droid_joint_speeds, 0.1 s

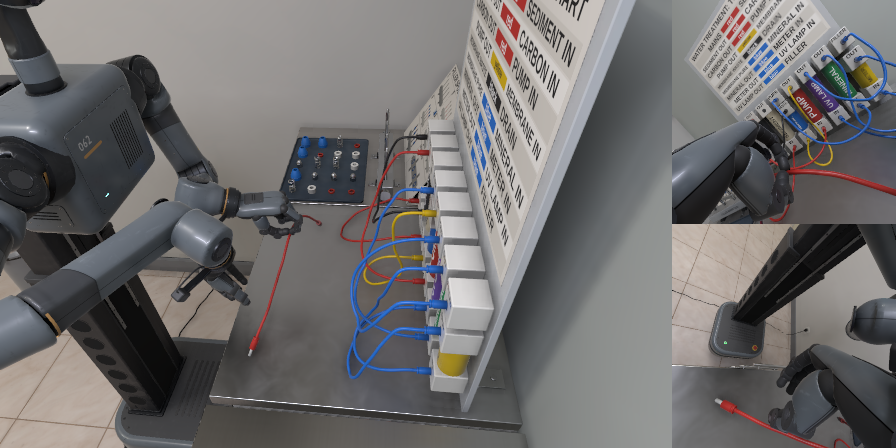R joints 34 83 -44 143 93 -67 -85, 387 -164 126, 43 2 -90, -72 61 -33, 29, tips 17 24 124, 26 69 125, 6 70 124, -15 70 121. L joints 14 8 -60 113 -49 -94 67, 478 -12 168, 47 13 -87, -84 -21 -49, 0, tips 17 -37 107, 24 -51 109, 6 -45 63, -14 -42 56. Torso joints 767. Base. Camera 662 -669 791, -10 74 -67, 99 10 -3

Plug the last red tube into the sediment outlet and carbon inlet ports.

[-0.03, -0.08, -0.10, -0.01, -0.15, 0.02, 0.04, 0.69, 0.000, 0.000, 0.000, 0.000, 0.000, 0.000, 0.000, 0.000, 0.000, 0.000, 0.000, 0.000, 0.11, -0.02, -0.02, 0.05, -0.18, -0.02, -0.03, 0.99, 0.000, 0.000, 0.000, 0.000, 0.000, 0.000, 0.000, 0.000, 0.000, 0.000, 0.000, 0.000, 0.000, 0.000, 0.000, 0.00]
